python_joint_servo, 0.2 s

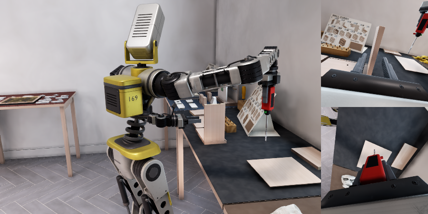R joints 116 60 -107 83 -79 99 -72, 469 -386 1119, -1 -1 -100, 100 7 -1, 42. L joints 28 38 -83 118 -64 -47 99, 401 -2 951, 83 -55 0, -55 -83 1, 44. Torso joints 464. Base. Camera -685 -1105 1432, 58 77 -25, 80 -61 -3
right.servo_j([2.029, 1.055, -1.859, 1.457, -1.373, 1.719, -1.261])
right.gripper.move(0.042)
left.servo_j([0.483, 0.668, -1.451, 2.056, -1.111, -0.812, 1.724])
left.gripper.move(0.044)
torso.move(0.464)
base.move(0.000, 0.000, 0.000)

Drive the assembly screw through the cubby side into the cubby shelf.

right.servo_j([2.030, 1.055, -1.858, 1.458, -1.372, 1.721, -1.260])
right.gripper.move(0.032)
left.servo_j([0.462, 0.629, -1.452, 2.006, -1.152, -0.835, 1.740])
